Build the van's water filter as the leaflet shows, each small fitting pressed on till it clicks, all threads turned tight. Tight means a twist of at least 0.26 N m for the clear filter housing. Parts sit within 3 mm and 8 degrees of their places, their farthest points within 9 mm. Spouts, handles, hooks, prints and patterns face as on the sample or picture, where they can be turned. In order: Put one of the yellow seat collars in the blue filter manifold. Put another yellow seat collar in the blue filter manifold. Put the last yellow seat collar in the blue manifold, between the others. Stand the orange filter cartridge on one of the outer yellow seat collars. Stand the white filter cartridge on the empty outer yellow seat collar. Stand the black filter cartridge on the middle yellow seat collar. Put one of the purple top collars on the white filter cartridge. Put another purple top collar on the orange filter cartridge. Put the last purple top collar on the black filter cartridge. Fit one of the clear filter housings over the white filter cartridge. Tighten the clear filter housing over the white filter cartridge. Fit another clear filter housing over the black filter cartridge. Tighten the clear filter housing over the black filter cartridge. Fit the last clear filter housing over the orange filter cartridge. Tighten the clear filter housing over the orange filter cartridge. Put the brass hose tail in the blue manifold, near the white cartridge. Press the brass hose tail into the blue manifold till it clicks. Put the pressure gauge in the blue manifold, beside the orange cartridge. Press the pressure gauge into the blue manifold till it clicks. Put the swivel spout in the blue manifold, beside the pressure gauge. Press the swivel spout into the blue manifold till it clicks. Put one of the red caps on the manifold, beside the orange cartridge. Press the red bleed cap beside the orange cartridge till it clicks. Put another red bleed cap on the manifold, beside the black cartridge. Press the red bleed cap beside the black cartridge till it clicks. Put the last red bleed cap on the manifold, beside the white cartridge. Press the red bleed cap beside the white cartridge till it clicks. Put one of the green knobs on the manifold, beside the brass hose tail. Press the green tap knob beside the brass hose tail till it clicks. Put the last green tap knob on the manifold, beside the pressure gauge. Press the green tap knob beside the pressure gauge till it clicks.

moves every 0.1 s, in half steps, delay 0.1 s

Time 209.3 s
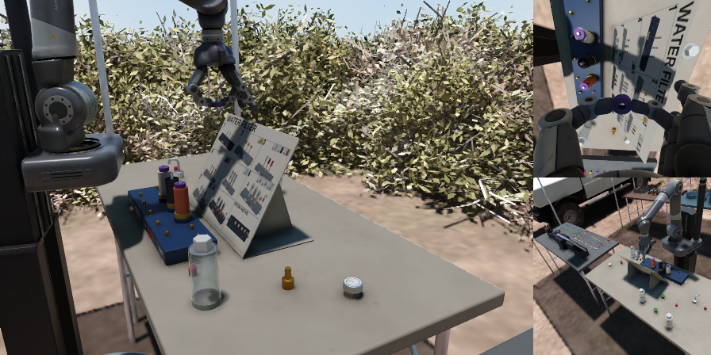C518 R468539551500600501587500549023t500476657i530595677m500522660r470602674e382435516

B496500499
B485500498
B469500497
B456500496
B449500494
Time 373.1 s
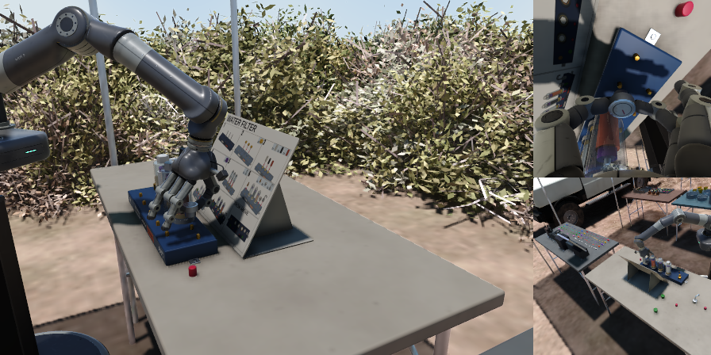C518 R452602505478597506435490425034t500470657i530595676m500527659r470594676e385489533

hold
hold
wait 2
R500508500500498500500
R500516500
R500518500500498500500
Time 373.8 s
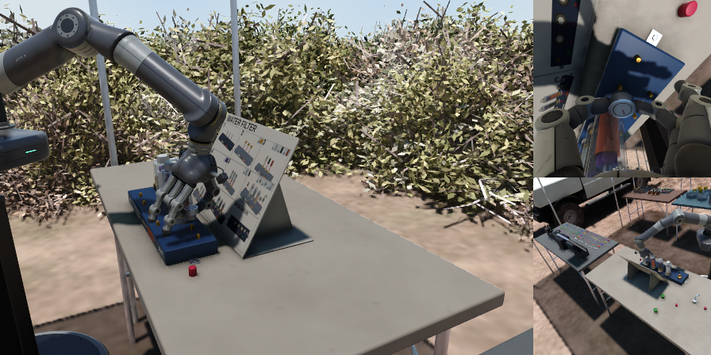C518 R452604506479598506436490424034t500470657i530595676m500527659r470594676e386490533

R502516499
R499514498
R499512498
R500512500
R500510500
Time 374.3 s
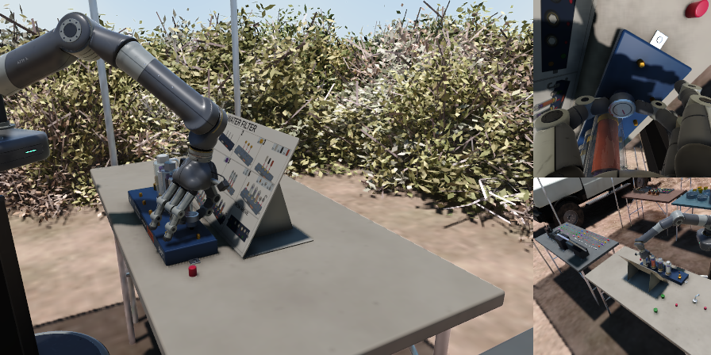C518 R452608505479598505436490424034t500470657i530595676m500527659r470594676e387492533

R498506501
hold
hold
hold
R500500500t500514494m500478491
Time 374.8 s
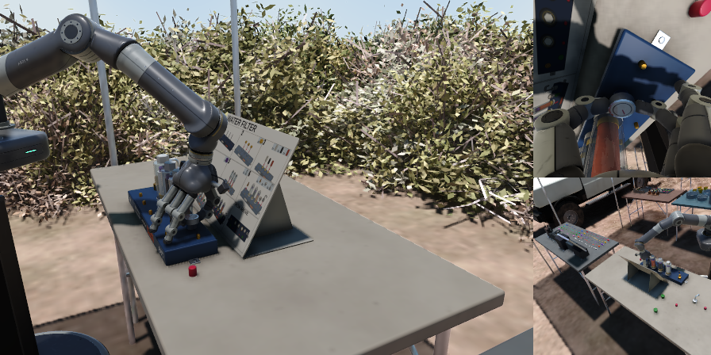C518 R452609505479598505436490424034t500470657i530595676m500527659r470594676e387492533

R500502500t500505498m500492498
Rt500499500m500500501
Rt500498500m500501500
Rt500497500m500502499
R500498500t500497500m500502499
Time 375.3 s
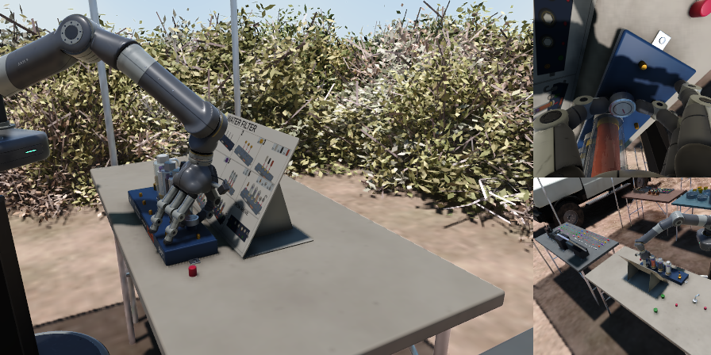C518 R452610505479598505436490424039t500468658i530595676m500530660r470594676e387493533

R498492501t500497500m500502499
R498484501
R497474504i500510495r500510495
R495470504i500517491m500501500r500520489
R497478504i500517491m500501501r500520489
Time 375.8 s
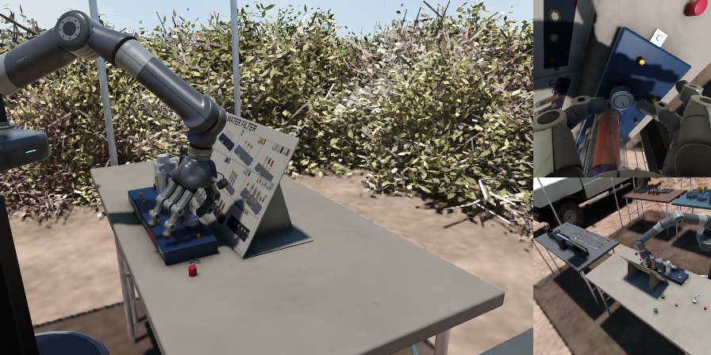C518 R452604506479598505436491424044t500465658i530603672m500532659r470604672e386489534

Ri500516490r500518488
Ri500514490r500512491
Ri500510492
Rt500506500i500506494m500496500r500505496
Rt500507500m500490500
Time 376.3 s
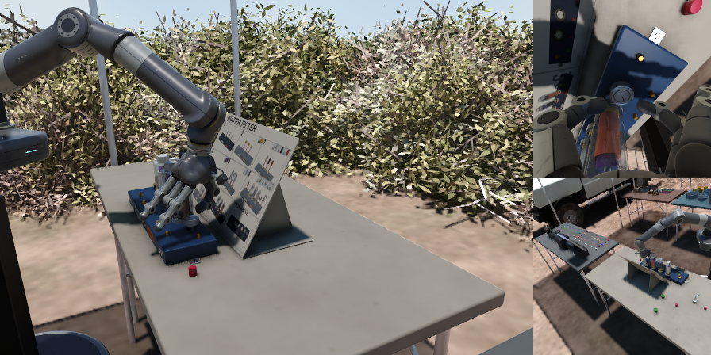C518 R451604506479598505436490424043t500466658i530622659m500532660r470624658e385489534

R500502500m500495500
Rt500504500m500495500
R498502501t500503500m500496500
R499502498
R500504500t500503500m500498500
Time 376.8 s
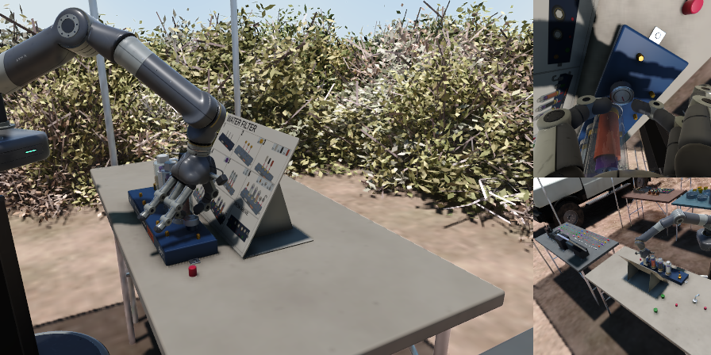C518 R451604506479598505436490424027t500473658i530619662m500523660r470623658e386489534

R500508500t500500499i500505496m500497499r500501499
R500512500t500504498i500502498m500492497r500498502
R497516499t500506497i500498502m500488494r500494505
R497520499t500500502i500505496m500503501r500502498
R496524495i500505496m500507503
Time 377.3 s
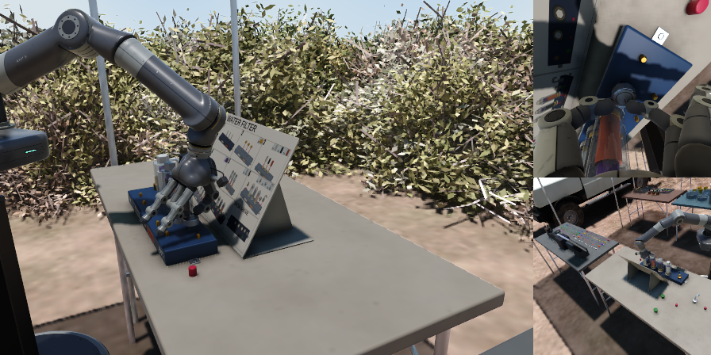C518 R452606507479598506436491423014t500477654i530619662m500515656r470618663e386490534

R495528494t500497505i500506495r500505496
R495530494t500496507m500507504r500505496
Rm500508505
R492528493t500495509m500509506
Rt500493510m500509506r500502498
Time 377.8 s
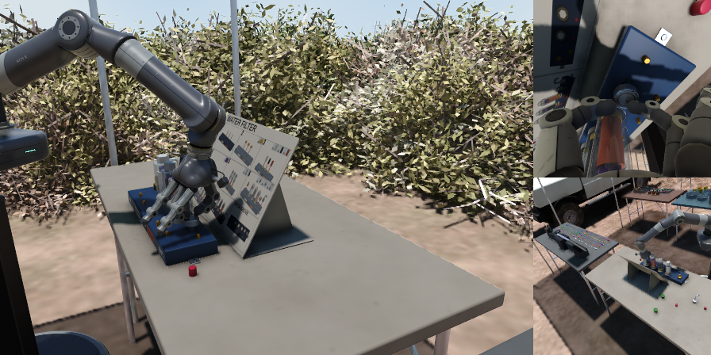C518 R452606508481598506436492423016t500479653i530625657m500518657r470623659e386490534

R491518491t500492510m500510506
R491508491t500490510m500511506
R492500493t500490509m500509505
R493494495t500491508
R495496498m500497499
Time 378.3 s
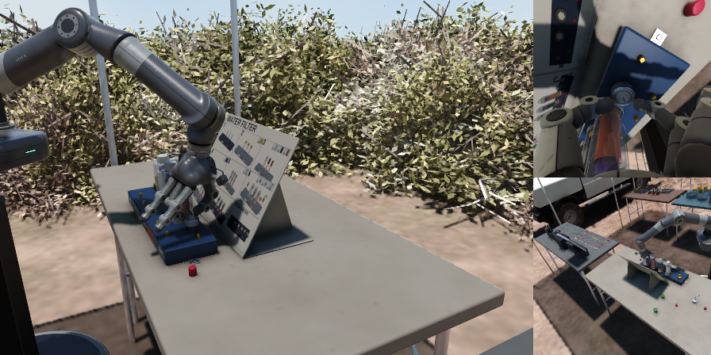C518 R452604506480598506436491424032t500474661i530625657m500529664r470623659e385489534

R498502501m500494497
Rt500496502
R500506504t500497501
R500502504t500492500m500503499
R499492503t500485499m500509499
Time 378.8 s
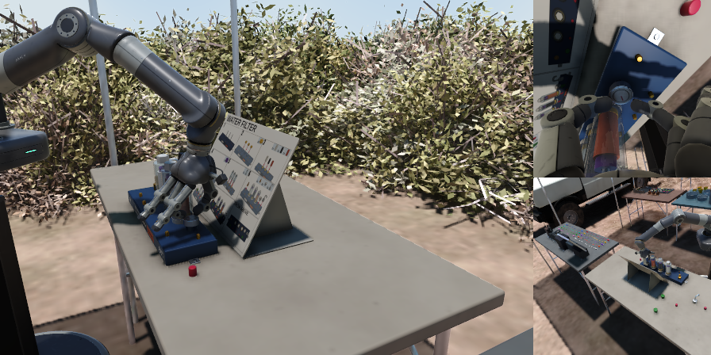C518 R451604506479598506436491424029t500472662i530625657m500524661r470623659e385489534

R499476503500498500500t500485499
R497450504500496500500t500496497m500506500
R497428508500494500500t500503497
R498412514500488500500
R494406521500484500500
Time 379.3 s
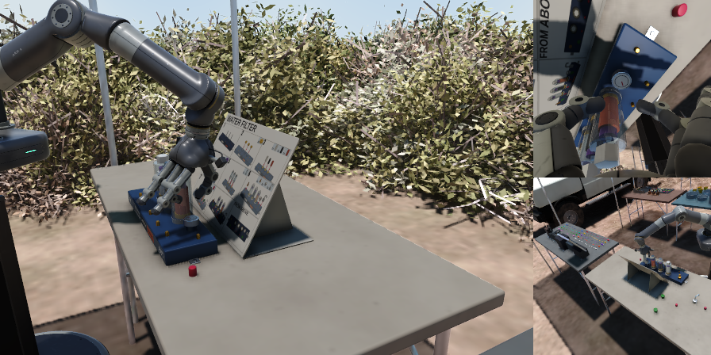C518 R451588508479598504440491420046t500463659i530625657m500532660r470623659e381480536

R492414529500476500500t500502499
R490428538500468500500
R489448550500460500500
R486466558500454500500
R483478562499450498500
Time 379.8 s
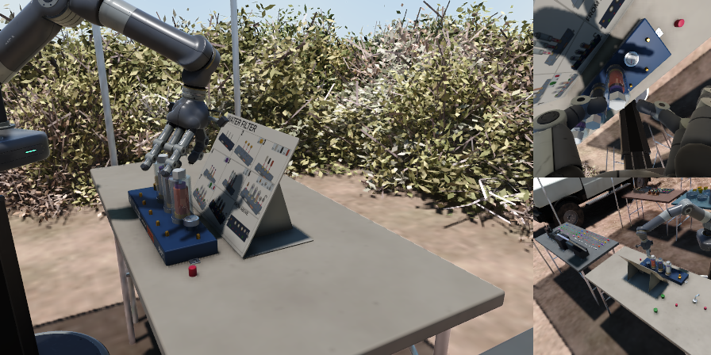C518 R448571520480598497469491405045t500465658i530625657m500533660r470623659e371468542

R483486562501448497500
R483488562502448499500
R484490563502448499500
R485490565501448497500
R482488564501448497500
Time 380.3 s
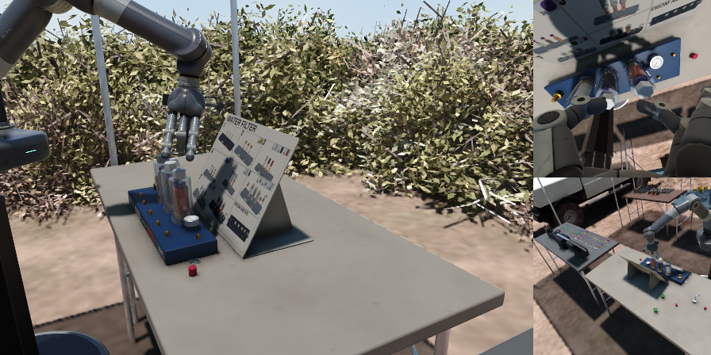C518 R444567537486598489520492402045t500465658i530625657m500533660r470623659e362460548

R482488564502448499500
R483488562502448499500
R483490562504448498500
R483490562504448498500
R483488562502448499500
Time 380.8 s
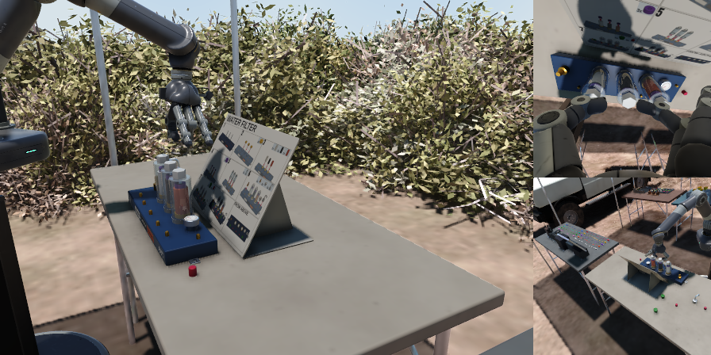C518 R439564555495599486565493424045t500465658i530625657m500533660r470623659e354454551

R484488563503448501500
R484488563504448500500
R483490562504448500500
R481490562503448501500
R483490562503448501500
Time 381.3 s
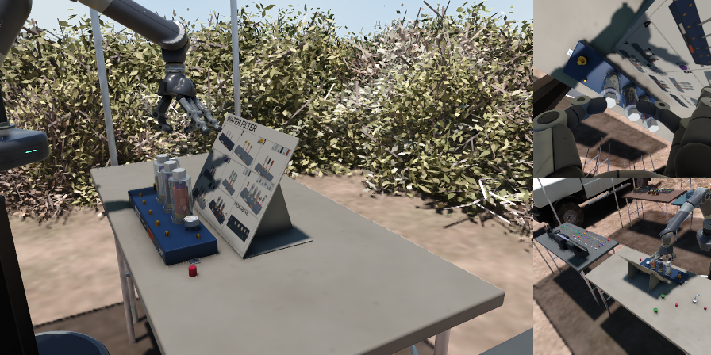C518 R435561572501599488594495466045t500465658i530625657m500533660r470623659e349451553

R483490562503448501500
R483492562503448501500
R483496562503448501500
R483502562504448503500
R485512561504448503500
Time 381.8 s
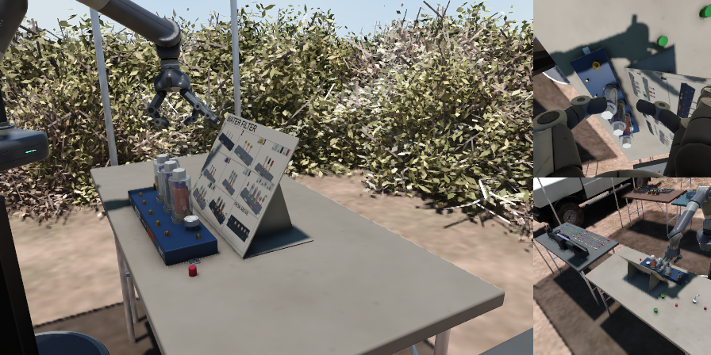C518 R430560590505600492599496517045t500465658i530625657m500533660r470623659e346450554

R486520558504450503500
R484528559504450503500
R484534559503450501500
R486538558503452501500
R486540558504452503500
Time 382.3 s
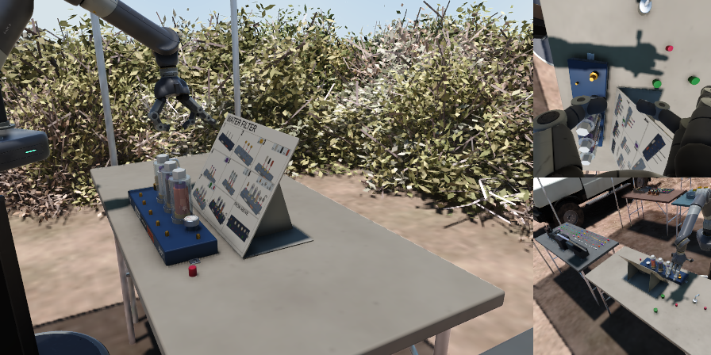C518 R426568606506600497579497561045t500465658i530625657m500533660r470623659e350453558

R486542558502452504500
R485542556501452502500
R486540558501450502500
R485540556501450502500
R485540556501452502500
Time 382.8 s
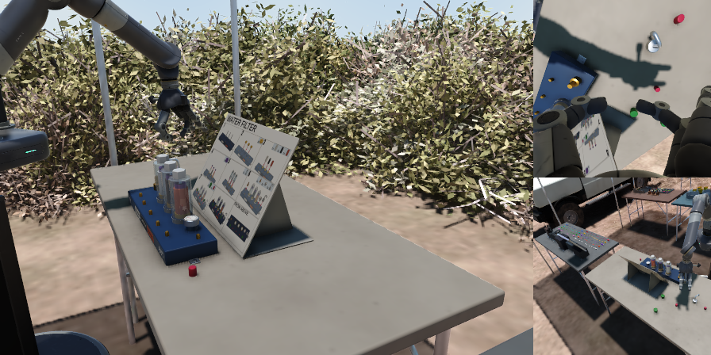C518 R422580622504600499542499591045t500465658i530625657m500533660r470623659e358461563

R486540558501452502500
R486540558501452502500
R486542558501452502500
R486542558501452502500
R487540555499452503500
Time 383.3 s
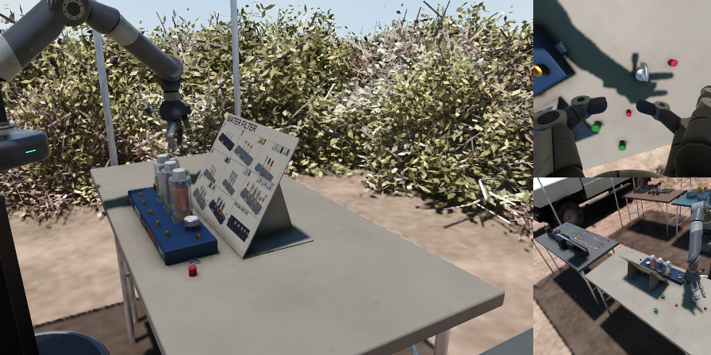C518 R418591639502600501496500600045t500465658i530625657m500533660r470623659e365471571

R487536551499456503500
R490532543500464500500
R492524530500476500500
R495514518500486500500
R497506508502492499500
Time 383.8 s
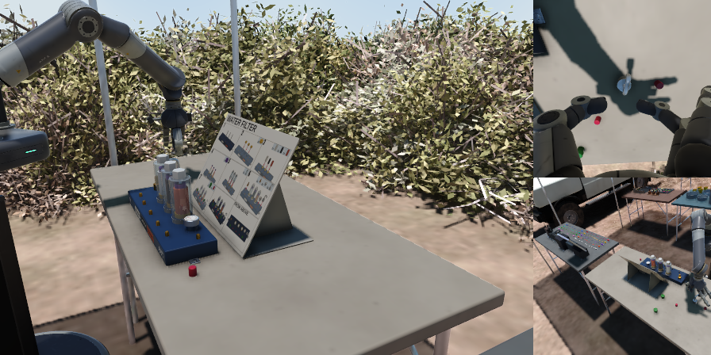C518 R415599649500600499466501594045t500465658i530625657m500533660r470623659e369480578

hold
hold
hold
R502514499500504500500
R502530499500506500500
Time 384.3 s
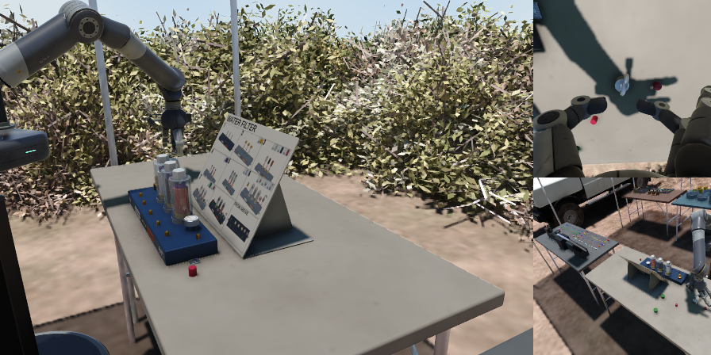C518 R415600649500600500466500594045t500465658i530625657m500533660r470623659e369481578

R500544500
R500552500500502500500
R500554500
R499552498
R499544498
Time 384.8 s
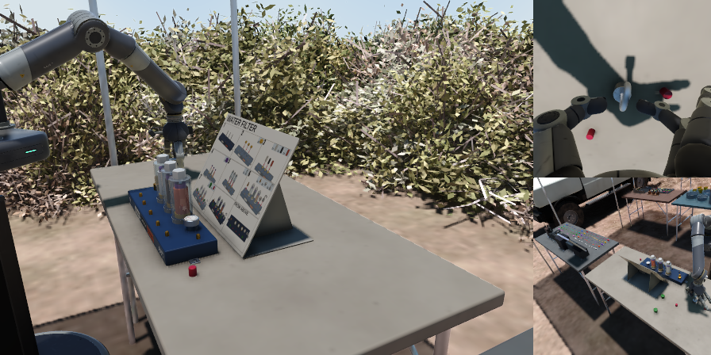C518 R416614649500600500468500595045t500465658i530625657m500533660r470623659e372488581

R499538498
R500528500
R500520500
R500510500
hold
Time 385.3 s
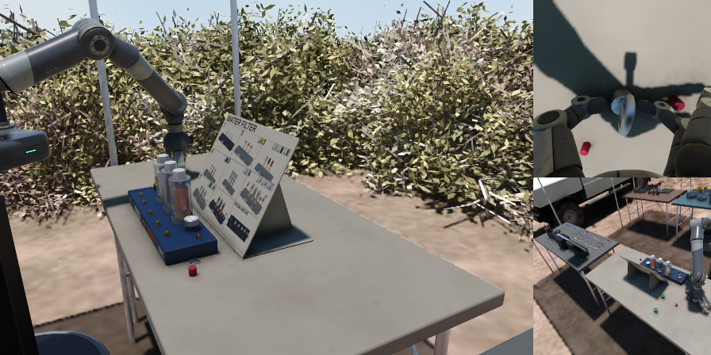C518 R416621649500600500468500595045t500465658i530625657m500533660r470623659e374493582

hold
Rt500502500m500496500r500502498
Rt500510500m500488500
Rt500511500m500488500
Rt500503499m500498499r500502498
Rt500506496i500497503m500491494r500499500
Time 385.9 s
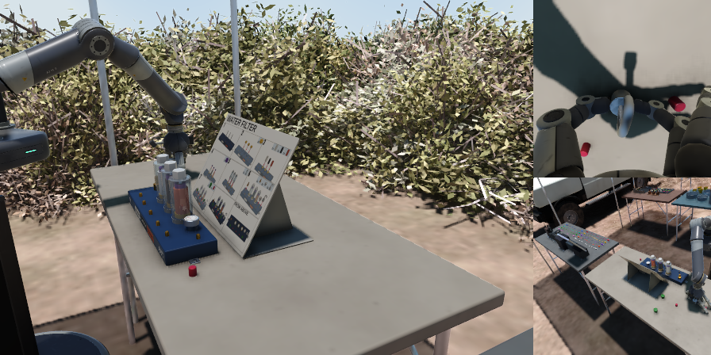C518 R416621649500600500468500595030t500471658i530625657m500525661r470622660e374492582

Rt500512493i500494506m500480487r500497503
R499498498t500517492i500492506m500474485r500494505
R499488498i500491507r500494505
R500476496500504500500t500518492i500491506m500473486r500493505
R499462485500510500500i500496503r500494504
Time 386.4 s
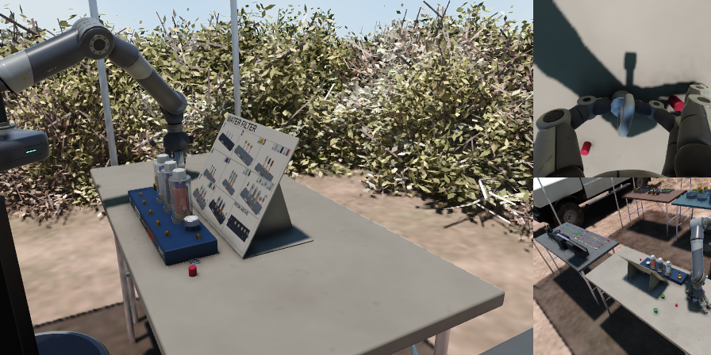C518 R415619649500600500469500595027t500473657i530610669m500524659r470613667e373491582

R499454474500518500500i500499501r500495503
R498452459500530500500r500494504
R497454448500538500500m500472484r500494504
R495458440499542503500
R497462435499546503500
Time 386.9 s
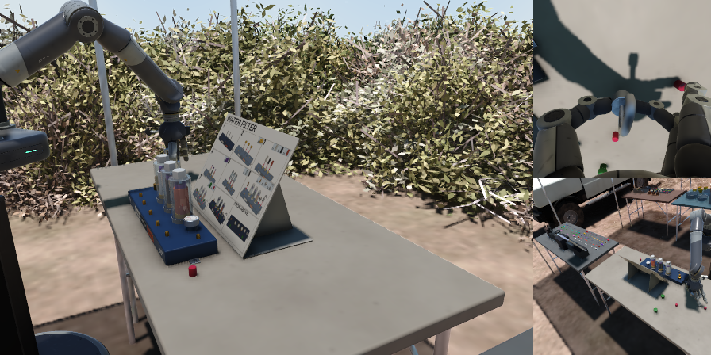C518 R415607637500600500498500600027t500474657i530608670m500524659r470604672e369477573

R500464436500548500500
R500464436500548500500
R500464436498546501500
R501464437498546501500
R501464437499546503500
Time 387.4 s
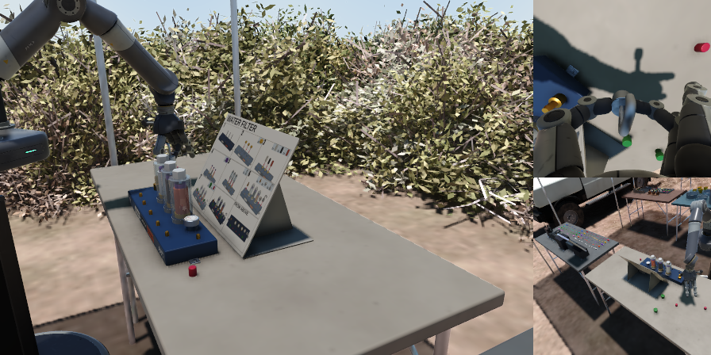C518 R415597619501600500543499590027t500474657i530608670m500524659r470603673e362464564

R503464437499548503500
R504466436500548500500
R505466437500546500500
R505464437498546501500
R507464437498546501500
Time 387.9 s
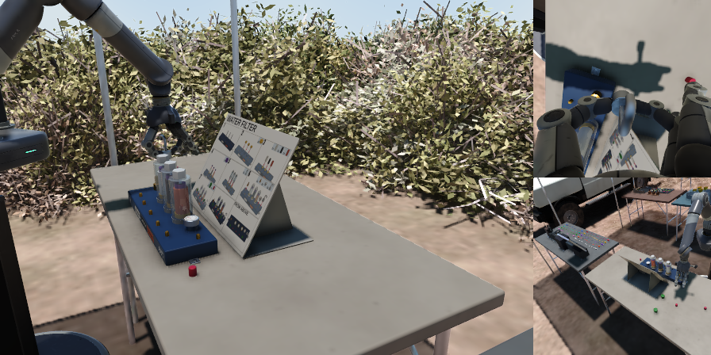C518 R416587602500600500579500562027t500474657i530608670m500524659r470603673e354455556

R508464438500548500500
R508464438500548500500
R510464437498546501500
R511466439499546503500
R512466438500548500500
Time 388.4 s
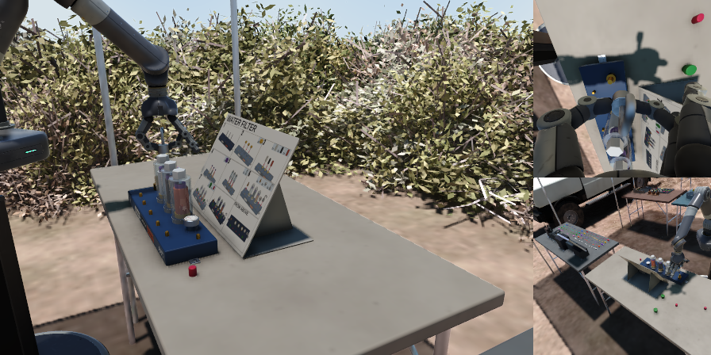C518 R419578585500600500598500520027t500474657i530608670m500524659r470603673e347449550

R512466438500548500500
R512464438498546501500
R515468439498548501500
R516474441500548500500
R515482439500548500500
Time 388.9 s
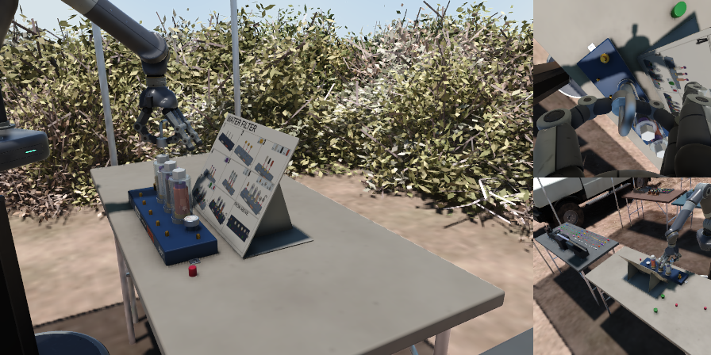C518 R422569568500600500596500474027t500474657i530608670m500524659r470603673e342446546

R518488436500548500500
R520492437500550500500
R521494439498550501500
R520496437498550501500
R521496439500550500500
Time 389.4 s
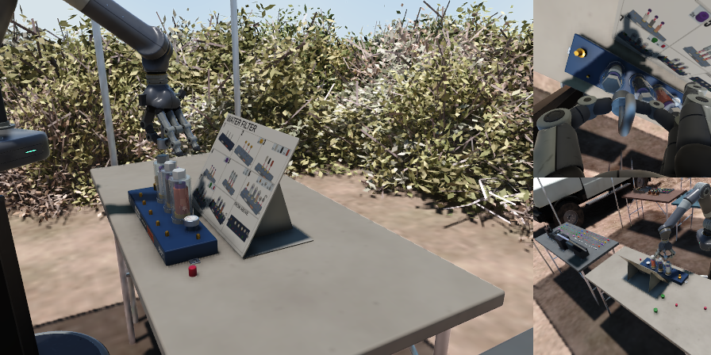C518 R428567550500600500573500432027t500474657i530608670m500524659r470603673e344447543

R521498439500550500500
R523500438499550498500
R526502439499548498500
R526502439500548500500
R528502438500550500500
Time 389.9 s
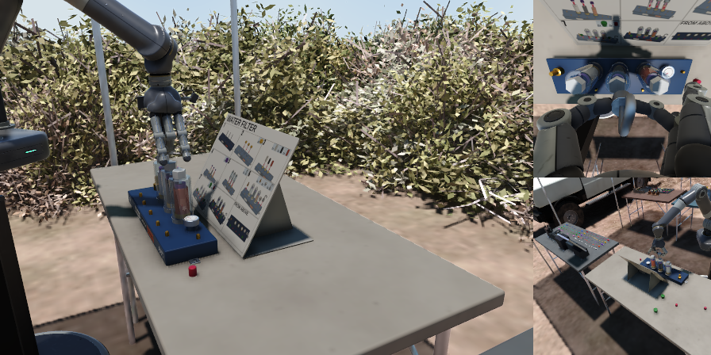C518 R434567533500600500533500405027t500474657i530608670m500524659r470603673e349449540

R529502441499550498500
R527502442499550498500
R529502441498548501500
R531506440500548500500
R532516442499548498500
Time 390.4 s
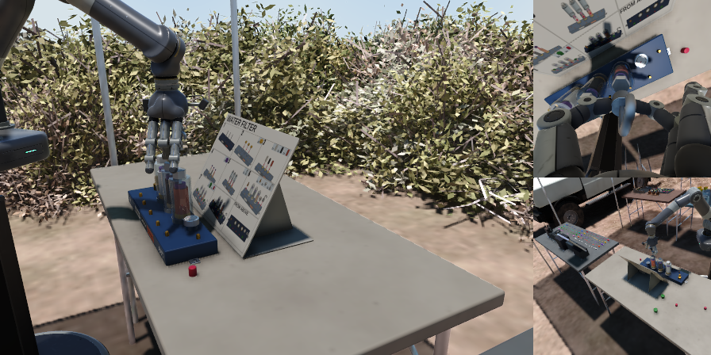C518 R443568517500600500485500401027t500474657i530608670m500524659r470603673e357455538

R529526446499546498500
R529540450499542498500
R528556453499540498500
R526566456500538500500
R525572459500536500500
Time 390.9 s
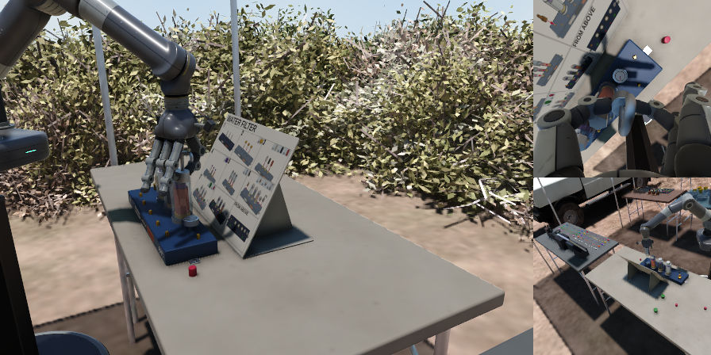C518 R451581503499600500446500416027t500474657i530608670m500524659r470603673e370466535

R526574458499534498500
R525572461499532498500
R524564466499530498500
R519554471499526498500
R514538478499518498500
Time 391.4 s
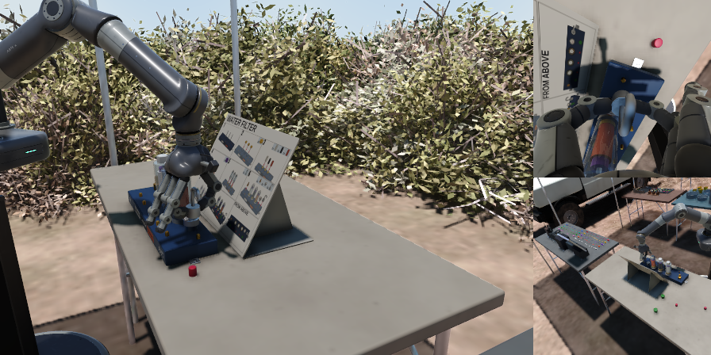C518 R457600493499600500424500436027t500474657i530608670m500524659r470603673e381482531

R507524488499510498500
R505510496499504498500
R500502500499502498500
hold
hold
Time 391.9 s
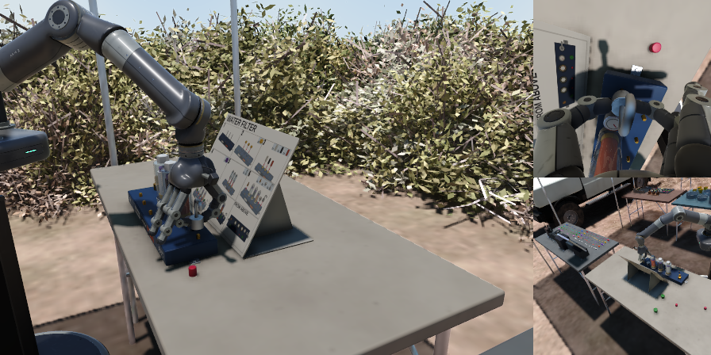C518 R459603491500600500420500440027t500474657i530608670m500524659r470603673e383484531

R500508500500502500500
R501518502
R501520502
R500518500
R498516501
